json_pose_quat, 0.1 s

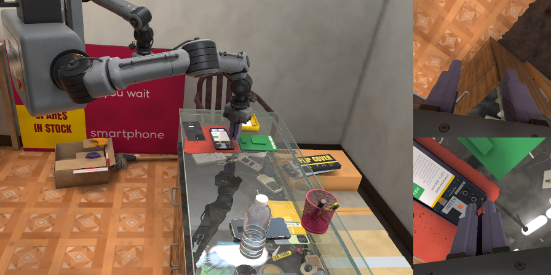R 585 -310 1024, 0 0 -100, 43 -90 0, 9. L 474 253 1061, 0 -1 -100, 100 0 0, 50. Base. Camera -258 -1244 1723, 52 69 -50, 82 -56 9
{"right": {"position": [0.585, -0.310, 1.024], "rotation": [0.002, 0.975, 0.220, 0.000], "gripper": 0.009}, "left": {"position": [0.474, 0.253, 1.061], "rotation": [0.002, 0.706, 0.708, -0.002], "gripper": 0.050}, "base": [0.000, 0.000, 0.000]}

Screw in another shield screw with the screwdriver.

{"right": {"position": [0.584, -0.308, 1.024], "rotation": [0.002, 0.889, 0.457, 0.000], "gripper": 0.000}}
